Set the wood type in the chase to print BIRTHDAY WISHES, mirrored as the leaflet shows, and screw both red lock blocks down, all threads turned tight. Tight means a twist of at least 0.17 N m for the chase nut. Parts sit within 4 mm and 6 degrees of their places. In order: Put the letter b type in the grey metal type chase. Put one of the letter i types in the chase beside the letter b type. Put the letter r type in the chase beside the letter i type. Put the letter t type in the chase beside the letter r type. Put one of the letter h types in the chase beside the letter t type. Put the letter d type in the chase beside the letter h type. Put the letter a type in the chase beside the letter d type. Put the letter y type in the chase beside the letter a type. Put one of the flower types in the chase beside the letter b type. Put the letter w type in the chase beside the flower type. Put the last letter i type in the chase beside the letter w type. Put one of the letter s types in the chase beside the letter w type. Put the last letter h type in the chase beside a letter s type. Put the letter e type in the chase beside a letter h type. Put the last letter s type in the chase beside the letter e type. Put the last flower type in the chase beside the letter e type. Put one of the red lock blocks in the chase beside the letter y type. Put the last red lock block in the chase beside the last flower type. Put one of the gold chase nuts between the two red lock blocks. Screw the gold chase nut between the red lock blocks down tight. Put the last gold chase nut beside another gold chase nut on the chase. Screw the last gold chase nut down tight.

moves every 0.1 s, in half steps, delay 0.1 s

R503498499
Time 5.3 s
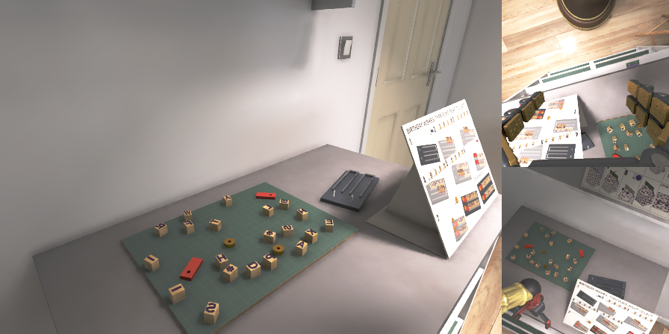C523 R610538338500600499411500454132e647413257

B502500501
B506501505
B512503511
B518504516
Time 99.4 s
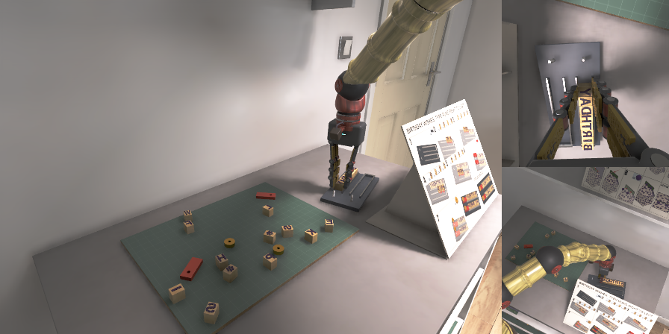C523 R567601447500600500418500558024e586470364

R500496497500500500510
hold
hold
hold
hold
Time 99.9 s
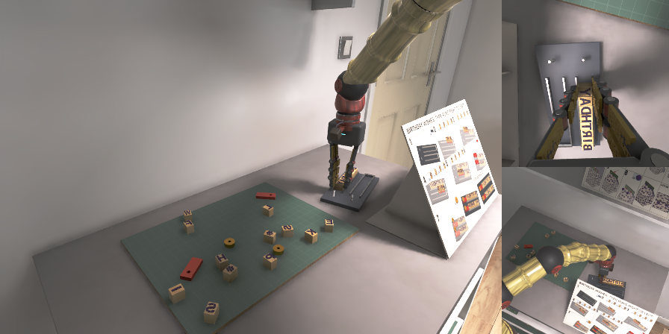C523 R567601448500600500418500558027e586470364

hold
hold
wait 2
R501490499
R500482497
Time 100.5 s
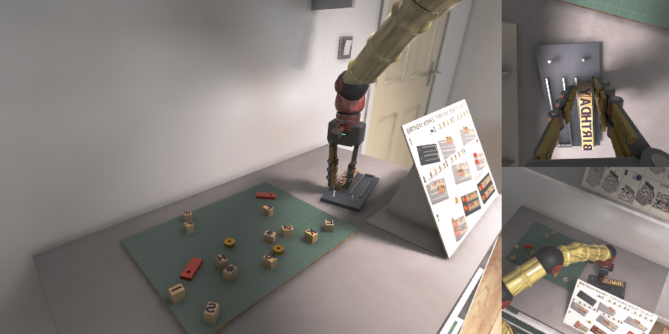C523 R567600447500600500418500558034e586470364

R498472496
R494468489
R481470477501498501500
R463478460500496500500
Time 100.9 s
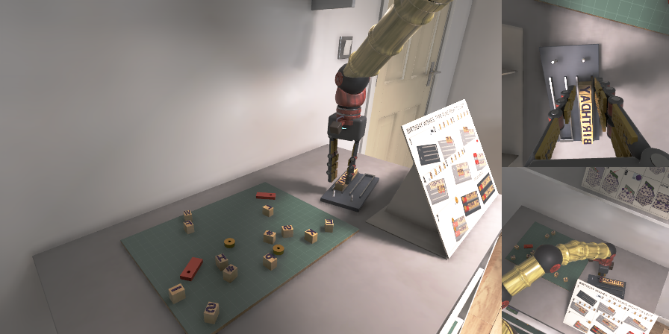C523 R567596447500600500418500558034e586467362

R444488440500496500500
R431494425500494500500
R424496418500494500500
R422496413500494500500
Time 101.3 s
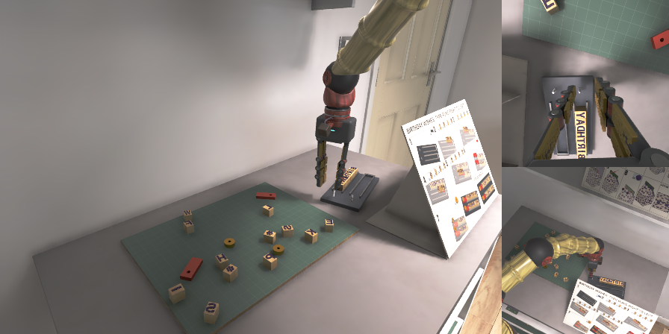C523 R554594433500600501416500554034e581460355

R422496413499494501500
R422496413499494501500
R421496415499494501500
R419496414499494501500
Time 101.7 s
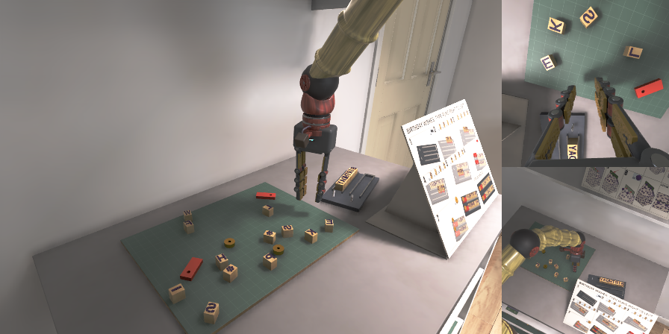C523 R536594415500600501414500551034e572454346

R419496414499494501500
R421496415500494500500
R429498420499494499500
R440498433499494501500
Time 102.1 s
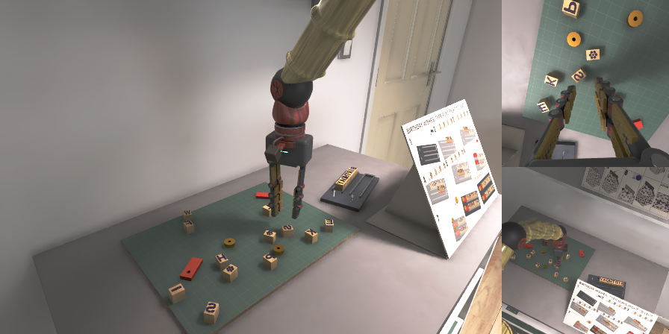C523 R519594397501600501412500547034e563450336

R459500453
R476500473499498501500
R491498489
R498496496
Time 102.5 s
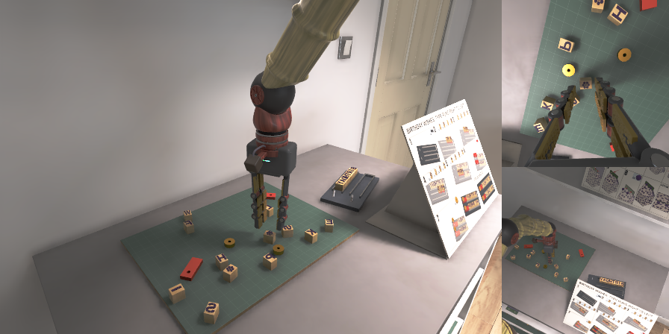C523 R511594388501600501410500544034e557449331

hold
Re489504512
hold
hold
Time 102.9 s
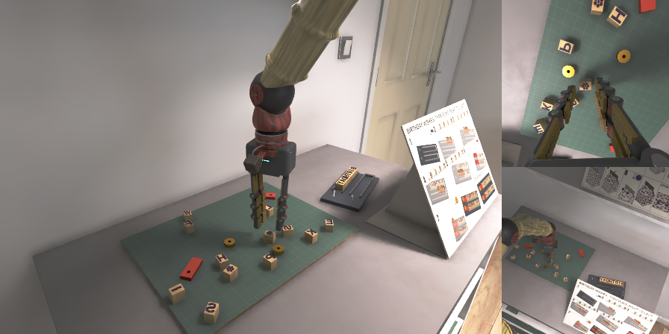C523 R511594388500600500410500544034e557449331

hold
hold
R503498500
R504498501
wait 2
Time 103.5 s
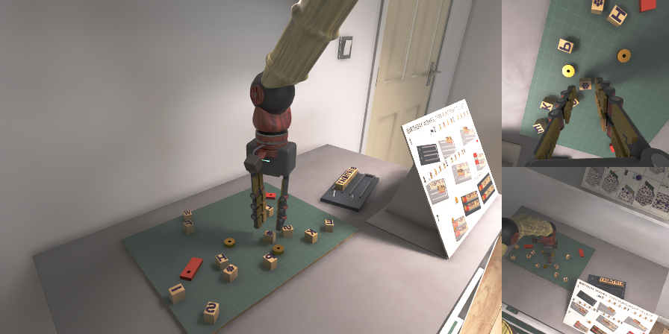C523 R511594388500600500410500544034e557449331

hold
R500508497
R500518497500498500500
R501526499
R500526500
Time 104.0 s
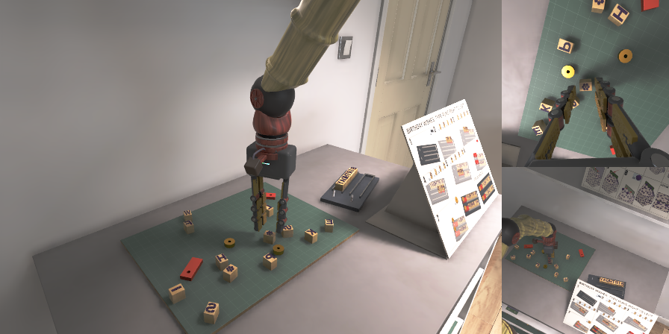C523 R511597388500600500410500544034e556450332

R501522499
R501514499
hold
R501498499
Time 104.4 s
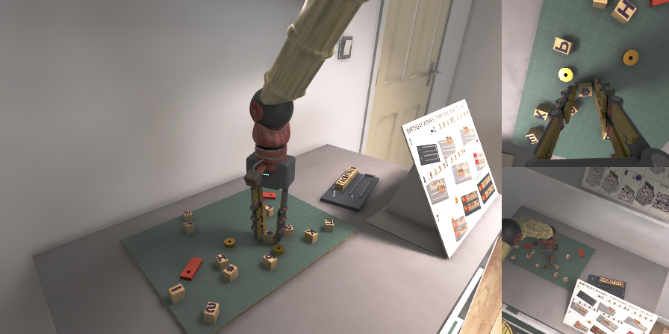C523 R511602388500600500410500544034e555454334

R501496499500500500487
hold
hold
hold
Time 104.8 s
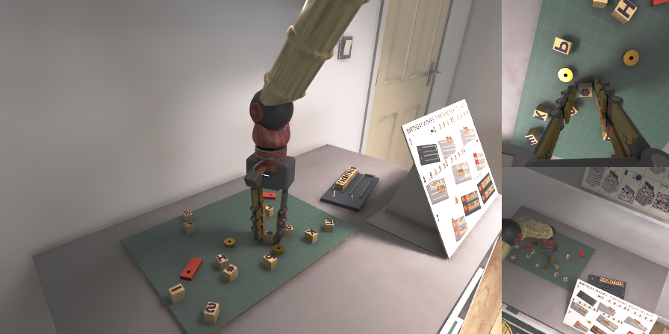C523 R511602388500600500410500544034e555454334

hold
hold
hold
hold
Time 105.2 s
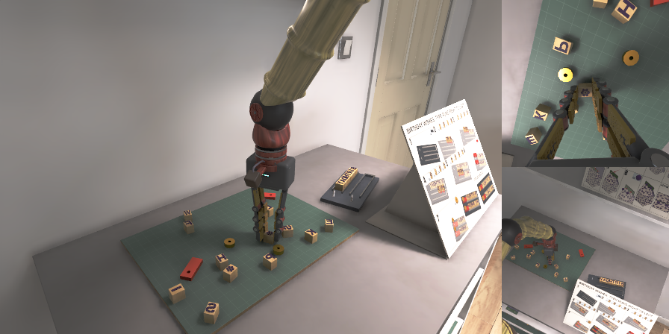C523 R511602388500600500410500544024e555454334

hold
R501496499501500501496
hold
hold
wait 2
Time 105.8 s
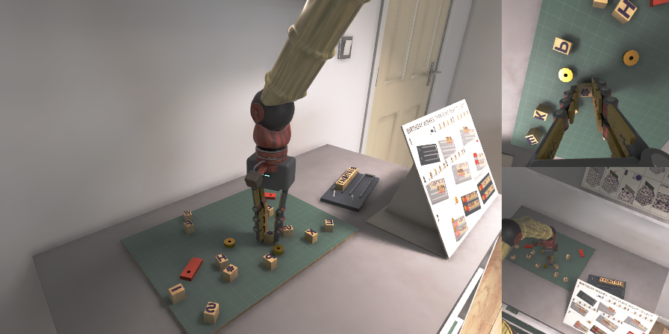C523 R511602388500600500410500544024e555453334

hold
R503488500
R503478500
R503464500
R507458501
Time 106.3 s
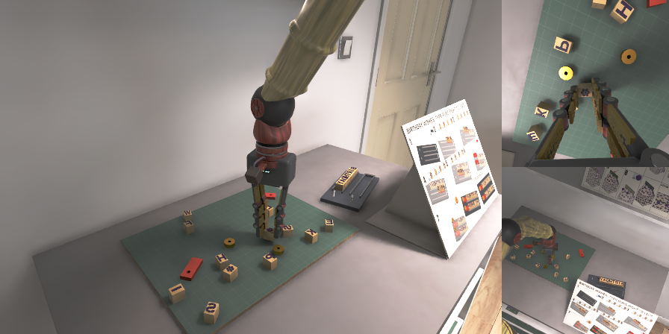C523 R511599388500600501410500544024e555452333

R522456515499502499500
R539464534
R561478555500504500500
R579488571500504500500
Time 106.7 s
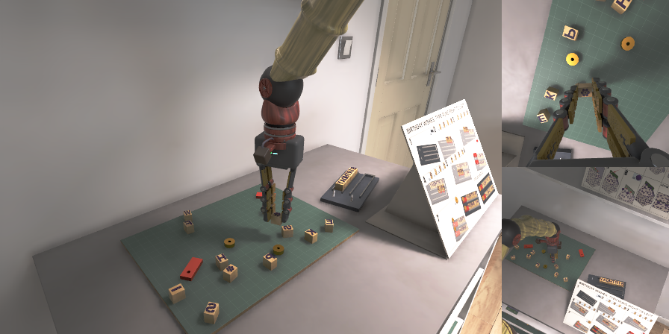C523 R517592393500600500410500545024e560448333

R590494579500504500500
R595496583500504500500
R595498583501506499500
R593496582501506499500
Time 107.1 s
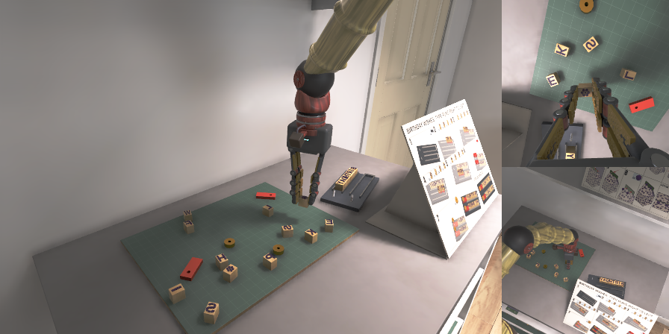C523 R536591411499600499412500548024e570449341

R595496580501506499500
R593496582
R593498582503504497500
R593496582503506497500
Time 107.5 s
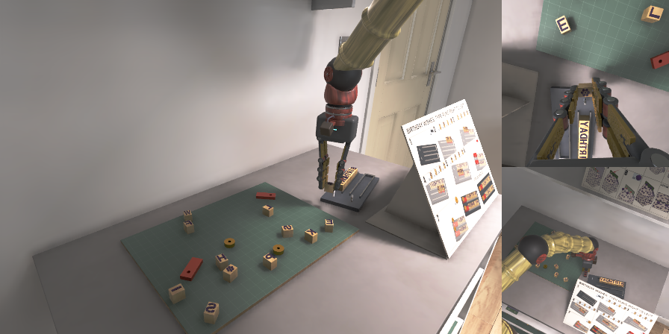C523 R554591427499600499414500551024e580454351

R593496582501506499500
R592496580501506499500
R592498580
R590498579503504500500
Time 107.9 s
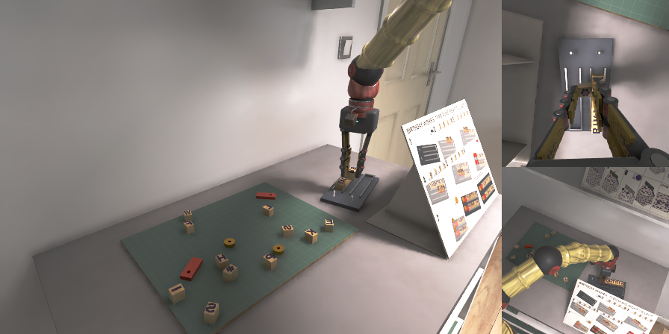C523 R576591448500600499416500555024e590462360

R583502572503506500500
R571506561
R549508541501502499500
R529504524501502499500
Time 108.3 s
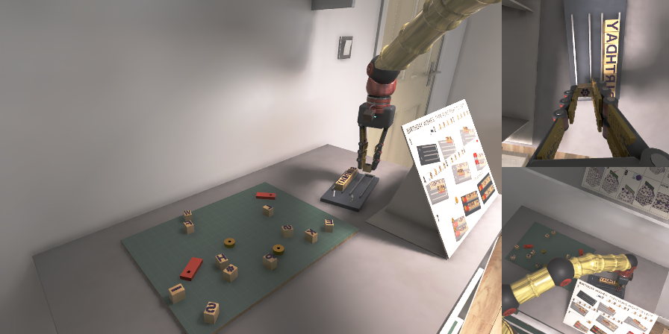C523 R594593463499600499418500557024e600474369

R510498510
R503496500
hold
hold
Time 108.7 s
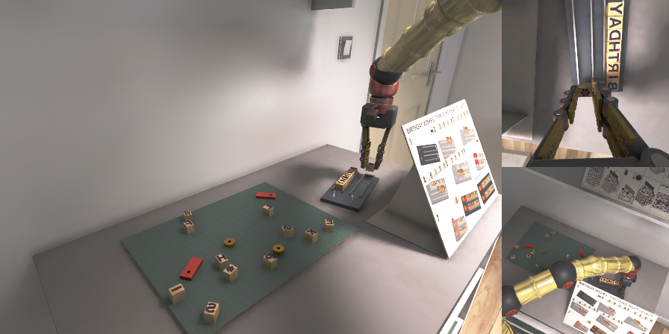C523 R596593466500600500418500557024e602477371

hold
hold
R498496496
hold
hold
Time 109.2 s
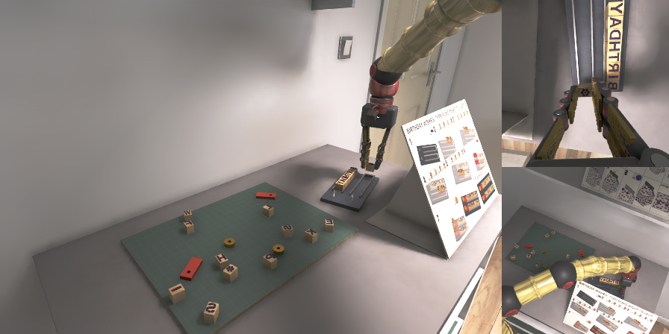C523 R596594466500600500418500557024e602477371

hold
R500504497
R499512499
R499518499
